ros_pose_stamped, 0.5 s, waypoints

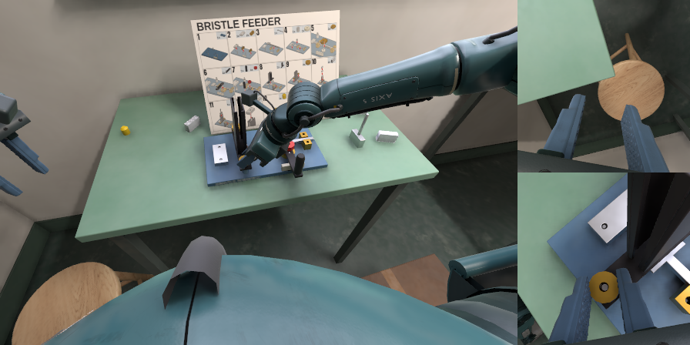R 480 -63 863, 28 50 -82, 87 -50 0, 25. L 401 300 982, 0 0 -100, -86 51 0, 36. Base. Head -12 50. Camera 104 -16 1258, 63 -13 -77, -21 -98 0
right_pose: {position: {x: 0.4804, y: -0.0628, z: 0.8630}, orientation: {x: -0.826, y: -0.478, z: -0.259, w: 0.151}}
right_gripper: {position: 0.0251}
left_pose: {position: {x: 0.4007, y: 0.3002, z: 0.9816}, orientation: {x: 0.495, y: -0.869, z: 0.001, w: 0.001}}
left_gripper: {position: 0.0359}
base: {forward: 0.0000, left: 0.0000, turn_left: 0.000}
head: {pan: -0.210, tilt: 0.871}

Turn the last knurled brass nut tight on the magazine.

right_pose: {position: {x: 0.4808, y: -0.0610, z: 0.8649}, orientation: {x: -0.936, y: -0.171, z: -0.302, w: 0.055}}
right_gripper: {position: 0.0000}
left_pose: {position: {x: 0.4009, y: 0.3002, z: 0.9814}, orientation: {x: 0.495, y: -0.869, z: -0.001, w: 0.003}}
base: {forward: 0.0008, left: 0.0000, turn_left: 0.000}
